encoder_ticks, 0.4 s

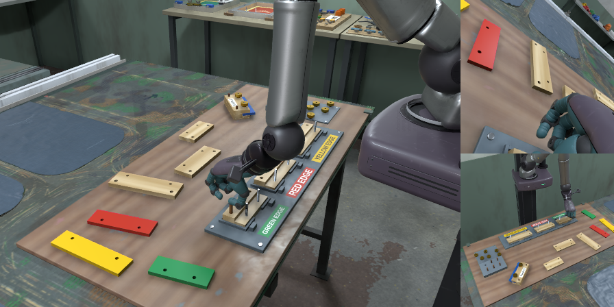R joints -35 53 15 124 57 -48 -18, 383 232 48, 7 -4 -100, 100 -1 7, 8, tips 17 31 104, 18 64 108, 6 43 74, -10 40 66, -21 39 59. Torso joints 777. Base. Camera -96 808 602, 55 -67 -50, -77 -64 1
1652,2655,2215,3461,2692,1500,1847,8,17,31,104,18,64,108,6,43,74,-10,40,66,-21,39,59,777,0,0,2048

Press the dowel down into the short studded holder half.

1647,2643,2214,3470,2701,1495,1843,14,18,25,110,19,64,108,6,43,74,-10,40,66,-21,39,59,777,0,0,2048
